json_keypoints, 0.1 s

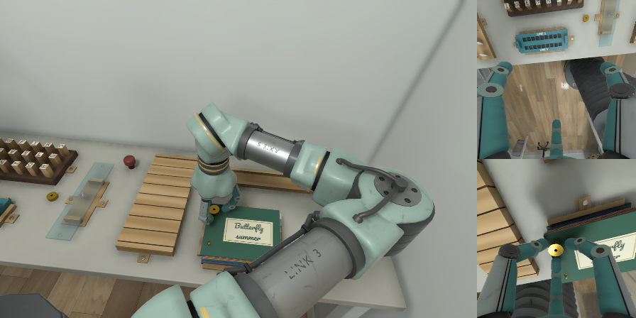R 357 -405 68, 0 0 -100, -94 -34 0, 33, tips 0 -24 147, 21 12 147, -21 12 146. L 483 165 328, 0 0 -100, 0 -100 0, 142, tips 0 82 147, 71 -41 147, -71 -41 147. Base. Camera 13 -316 595, 65 -26 -71, -32 -94 5
{"right": {"points": [357.3, -405.2, 188.0, 382.0, -396.1, 68.0, 332.7, -414.2, 67.9], "thumb": [0.0, -24.2, 146.6], "index": [21.1, 12.0, 146.6], "middle": [-21.2, 11.7, 146.3]}, "left": {"points": [483.7, 164.9, 447.8, 483.6, 84.0, 327.7, 483.4, 246.1, 327.9], "thumb": [0.0, 82.0, 146.6], "index": [71.1, -41.0, 146.5], "middle": [-71.1, -41.0, 146.5]}, "base": [0.0, 0.0, 0.000]}

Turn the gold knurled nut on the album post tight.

{"right": {"points": [356.6, -405.9, 188.4, 371.3, -383.4, 68.5, 343.7, -427.9, 68.2], "thumb": [0.0, -24.3, 146.6], "index": [20.7, 11.7, 146.7], "middle": [-20.8, 11.4, 146.2]}, "left": {"points": [483.6, 164.9, 447.9, 483.6, 83.9, 327.9, 483.4, 246.0, 327.9]}, "base": [-0.2, 0.1, 0.000]}
